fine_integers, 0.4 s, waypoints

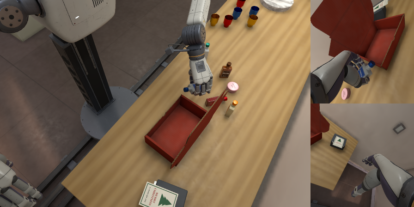R 408 -473 314, 0 0 -100, 100 0 0, 96, tips 15 -12 123, 21 106 124, 4 106 125, -13 107 122, -28 104 102. L 515 150 114, 3 5 -100, -84 54 0, 38, tips 15 -17 124, 22 -70 125, 4 -70 125, -13 -66 121, -28 -87 110. Base. Camera 705 -334 823, -33 39 -86, 76 65 0
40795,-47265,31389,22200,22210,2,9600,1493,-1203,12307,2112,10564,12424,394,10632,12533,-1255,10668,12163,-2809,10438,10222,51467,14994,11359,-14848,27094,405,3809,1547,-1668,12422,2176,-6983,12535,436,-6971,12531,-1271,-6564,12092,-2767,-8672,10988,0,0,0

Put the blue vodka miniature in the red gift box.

40837,-47304,31339,22207,22217,3,9600,1492,-1200,12307,2113,10562,12425,393,10631,12533,-1256,10665,12164,-2809,10436,10223,53741,7219,11471,-10562,29053,301,2311,1727,-4689,11585,2073,-5038,11968,467,-5913,12206,-1176,-6251,12021,-2766,-8523,10948,-4,-13,0
